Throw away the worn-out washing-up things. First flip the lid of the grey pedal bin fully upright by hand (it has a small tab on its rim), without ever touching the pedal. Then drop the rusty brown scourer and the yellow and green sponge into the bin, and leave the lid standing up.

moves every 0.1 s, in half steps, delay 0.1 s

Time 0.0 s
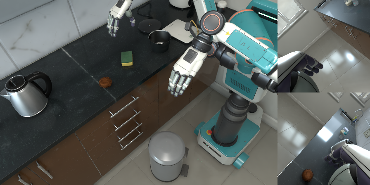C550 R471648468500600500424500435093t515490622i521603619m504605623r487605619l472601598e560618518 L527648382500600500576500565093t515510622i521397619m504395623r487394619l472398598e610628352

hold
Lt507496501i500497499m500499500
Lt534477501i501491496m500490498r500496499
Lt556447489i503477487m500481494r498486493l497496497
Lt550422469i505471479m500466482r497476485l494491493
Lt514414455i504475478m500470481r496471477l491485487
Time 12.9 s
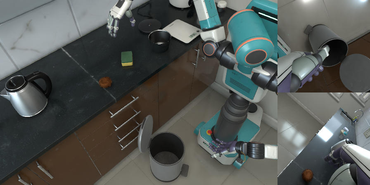C550 R471648468500600500424500435093t515490622i521603619m504605623r487605619l472601598e560618518 L576777385418497557503400498000t564404580i523412609m505407616r486413611l467423596e696740350

hold
hold
hold
R500498500
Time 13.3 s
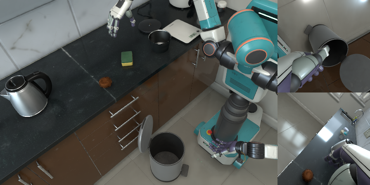C550 R471648468500600500424500435093t515490622i521603619m504605623r487605619l472601598e560618518 L576777385418497557503400498000t564404580i523412609m505407616r486413611l467423596e696740350

R498500500 L498496500
L500492500
R500500502e501490506 L500486500e503492508
Re501480510 L500480500e503486514
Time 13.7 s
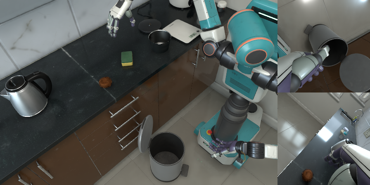C550 R471649468500600500424500435093t515490622i521603619m504605623r487605619l472601598e560618518 L575776385418497557503400498000t564404580i523412609m505407616r486413611l467423596e696739351

Re501476510 L500474500e503480514
R500504500e501474510 L502470500e503478512
R500504498e499470508 L502464500e505472510
Re499468510 L500462502500500502500e503468510
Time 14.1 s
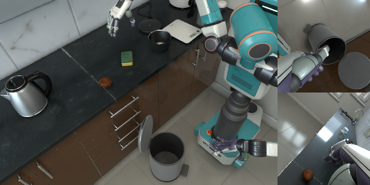C550 R471649468500600500424500435093t515490622i521603619m504605623r487605619l472601598e560612520 L576769385418497557503400498000t564404580i523412609m505407616r486413611l467423596e697734353

Re499466510 L500460500e503468510
Re499466510 L500460500e503468510
Re497466510 L500460500e501466508
Re497464508 L500460500e501466508
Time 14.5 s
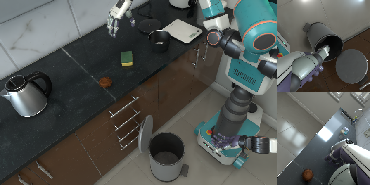C550 R471649468500600500424500435093t515490622i521603619m504605623r487605619l472601598e560604523 L575760385418496557504400498000t564404580i523412609m505407616r486413611l467423596e697727355

Re497464508 L502462500e501466510
R500498500e497468506 L500466500e501470510
Re497474506 L500472502e501476508
Re498480504 L500476502e501480506
